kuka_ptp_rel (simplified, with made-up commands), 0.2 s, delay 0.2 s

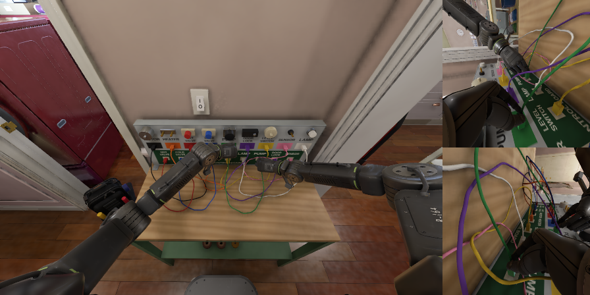R joints 76 46 -120 81 65 10 -47, 606 -203 862, 76 -1 -65, 1 100 -1, 0, tips 13 31 106, 14 46 106, 5 37 62, -8 34 56, -18 33 50. L joints 38 14 -47 89 34 -47 -60, 608 -37 959, 77 -1 -64, 1 100 0, 0, tips 13 -31 104, 13 -48 105, 6 -36 62, -8 -34 56, -18 -33 50. Torso joints 790. Base. Head 0 45. Camera 135 -1 1463, 71 0 -71, 0 -100 0

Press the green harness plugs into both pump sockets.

R: PTP_REL {A1 1.28, A2 -2.06, A3 -2.67, A4 -2.61, A5 -0.88, A6 1.87, A7 3.17}
R: SET_thumb({thumb_x 1.8, thumb_y 8.8, thumb_z -6.2})
R: SET_index({index_x 2.8, index_y -7.7, index_z -6.8})
R: SET_middle({middle_x 0.0, middle_y 0.0, middle_z -1.3})
R: SET_ring({ring_x 0.0, ring_y 0.0, ring_z -1.3})
L: PTP_REL {A1 0.70, A2 -0.91, A3 0.56, A4 -2.57, A5 1.26, A6 0.67, A7 -1.94}
L: GRIP(0.1)
L: SET_thumb({thumb_x 1.5, thumb_y -13.8, thumb_z -5.5})
L: SET_index({index_x 2.2, index_y 13.2, index_z -6.0})
L: SET_middle({middle_x 0.0, middle_y 0.1, middle_z -1.5})
L: SET_ring({ring_x 0.0, ring_y 0.0, ring_z -2.1})
SET_base({forward -0.3, left 0.0, turn_left -0.03})
